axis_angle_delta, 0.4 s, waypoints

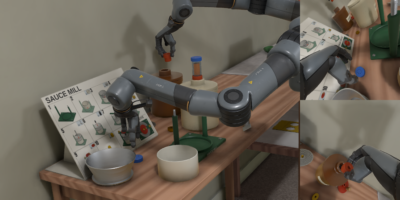R 689 -23 273, -2 -13 -99, 99 -11 -1, 26, tips 16 24 123, 25 67 125, 6 66 124, -14 42 57. L 559 447 82, 0 1 -100, -51 86 1, 57, tips 17 -10 124, 27 -83 125, 6 -84 124, -13 -40 67. Camera -325 1615 660, 54 -79 -29, -84 -54 -9

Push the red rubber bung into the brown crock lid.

right position: 2.8 -1.2 -2.0; rotation: 0.01 -0.13 -0.99 3.6; gripper: 1.2; thumb: 0.4 3.0 -1.0; index: -0.1 -1.6 -0.5; middle: 0.0 -1.2 -0.5; ring: 0.0 -0.1 0.0
left position: 0.0 0.0 0.0; gripper: 5.7; thumb: 0.0 0.0 0.0; index: 0.0 0.0 0.0; middle: 0.0 0.0 0.0; ring: 0.0 0.0 -0.1
